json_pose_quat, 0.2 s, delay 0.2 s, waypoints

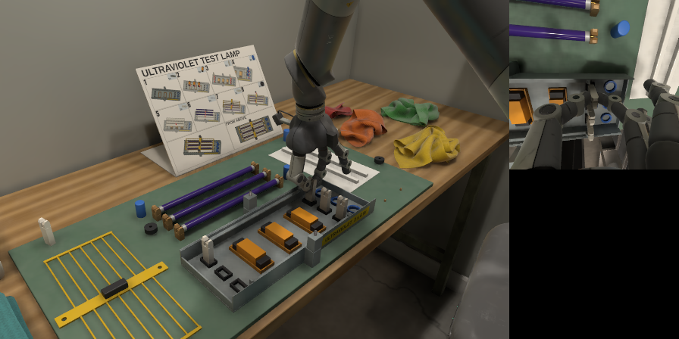R 528 -234 77, -2 -15 -99, -18 -97 15, 5, tips 0 -16 175, 30 94 176, 0 12 177, -30 94 176. Base. Camera 170 484 565, 51 -70 -50, -81 -59 1
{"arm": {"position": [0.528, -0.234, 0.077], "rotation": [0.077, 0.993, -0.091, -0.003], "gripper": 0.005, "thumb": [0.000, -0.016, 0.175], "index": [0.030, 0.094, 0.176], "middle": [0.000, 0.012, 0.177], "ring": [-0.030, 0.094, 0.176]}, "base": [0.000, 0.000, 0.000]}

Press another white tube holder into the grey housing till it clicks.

{"arm": {"position": [0.528, -0.234, 0.063], "rotation": [0.075, 0.993, -0.090, -0.002], "gripper": 0.000, "thumb": [0.000, 0.011, 0.161], "middle": [0.000, -0.028, 0.152], "ring": [-0.030, 0.095, 0.176]}, "base": [0.000, 0.000, -0.001]}
